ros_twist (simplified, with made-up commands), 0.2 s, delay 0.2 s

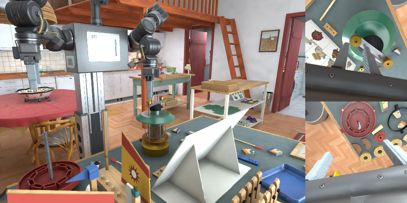R 481 -447 401, 0 0 -100, 96 -29 0, 110. L 558 -12 315, 0 -1 -100, -63 78 -1, 30. Base. Camera 1194 -589 490, -71 66 -24, 68 73 0

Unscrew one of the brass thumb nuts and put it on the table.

right_twist: {linear: {x: 0.000, y: 0.000, z: 0.000}, angular: {x: 0.00, y: 0.00, z: 0.00}}
right_gripper: {position: 0.110}
left_twist: {linear: {x: -0.001, y: -0.003, z: -0.062}, angular: {x: 0.00, y: 0.00, z: 0.00}}
left_gripper: {position: 0.030}
cmd_vel: {linear: {x: 0.000, y: 0.000}, angular: {z: 0.00}}
